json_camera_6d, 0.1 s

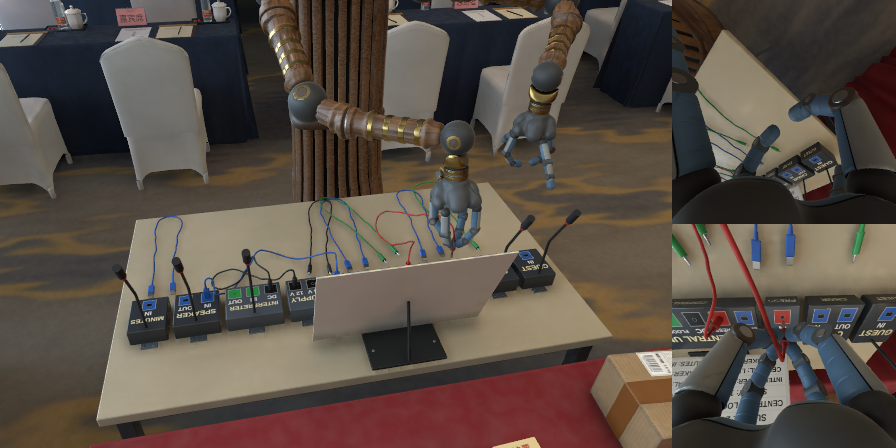R 310 44 1349, 8 88 46, 82 21 -53, 9, tips 0 -15 178, 15 0 178, 0 14 177, -13 -1 177. L 584 -181 1584, 0 80 60, 98 -12 16, 25, tips 0 22 163, 146 0 158, 0 -22 162, -145 0 157. Base. Camera 965, 0 -80 -60
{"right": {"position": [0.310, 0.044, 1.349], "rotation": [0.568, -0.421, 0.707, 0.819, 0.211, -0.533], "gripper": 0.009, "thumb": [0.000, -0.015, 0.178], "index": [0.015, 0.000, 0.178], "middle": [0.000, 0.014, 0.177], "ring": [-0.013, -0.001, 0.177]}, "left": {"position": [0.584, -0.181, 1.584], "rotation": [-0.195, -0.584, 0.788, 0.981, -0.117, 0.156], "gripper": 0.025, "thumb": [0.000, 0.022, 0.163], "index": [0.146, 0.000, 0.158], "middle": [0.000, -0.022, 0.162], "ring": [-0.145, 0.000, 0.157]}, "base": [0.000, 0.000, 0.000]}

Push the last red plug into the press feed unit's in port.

{"right": {"position": [0.311, 0.056, 1.352], "rotation": [0.569, -0.422, 0.706, 0.819, 0.213, -0.532], "gripper": 0.000, "thumb": [-0.001, 0.003, 0.166], "index": [-0.002, -0.001, 0.168], "middle": [-0.008, -0.015, 0.156], "ring": [0.014, 0.005, 0.158]}, "left": {"position": [0.584, -0.181, 1.584], "rotation": [-0.195, -0.584, 0.788, 0.981, -0.117, 0.156], "gripper": 0.025, "thumb": [0.000, 0.022, 0.162], "index": [0.146, 0.000, 0.158], "middle": [0.000, -0.022, 0.162], "ring": [-0.146, 0.000, 0.157]}, "base": [0.000, 0.000, 0.000]}
